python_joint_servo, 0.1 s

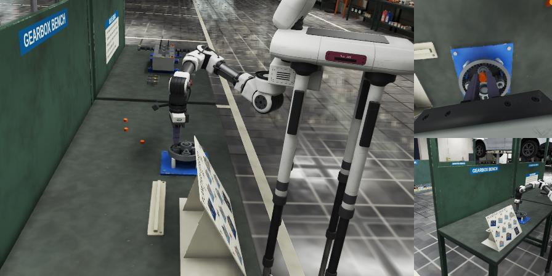R joints 24 108 -87 122 -73 83 70, 554 252 113, 0 0 -100, 46 -89 0, 16. Torso joints 634. Base. Camera 76 1652 786, 22 -89 -41, -96 -27 7
arm.servo_j([0.422, 1.892, -1.515, 2.129, -1.271, 1.451, 1.217])
arm.gripper.move(0.016)
torso.move(0.634)
base.move(0.000, 0.000, 0.000)

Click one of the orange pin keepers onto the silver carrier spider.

arm.servo_j([0.422, 1.887, -1.528, 2.136, -1.283, 1.442, 1.220])
arm.gripper.move(0.008)
